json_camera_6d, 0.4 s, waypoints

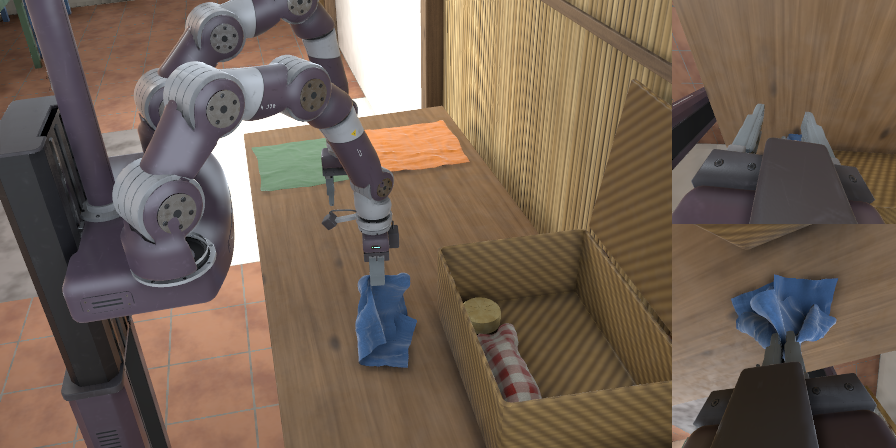R 84 107 1417, 8 83 55, 0 55 -84, 9. L 22 -61 1636, 7 84 54, 100 -5 -4, 54. Base. Camera 1011, -8 -84 -54
{"right": {"position": [0.084, 0.107, 1.417], "rotation": [0.997, -0.065, -0.041, 0.001, 0.549, -0.836], "gripper": 0.009}, "left": {"position": [0.022, -0.061, 1.636], "rotation": [0.007, -0.540, 0.842, 0.998, -0.051, -0.041], "gripper": 0.054}, "base": [0.000, 0.000, 0.000]}

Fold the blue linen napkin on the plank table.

{"right": {"position": [0.079, 0.069, 1.392], "rotation": [0.997, -0.071, -0.032, 0.012, 0.548, -0.836], "gripper": 0.005}, "left": {"position": [0.023, -0.061, 1.636], "rotation": [0.007, -0.540, 0.842, 0.998, -0.051, -0.041], "gripper": 0.054}, "base": [0.000, 0.000, 0.000]}
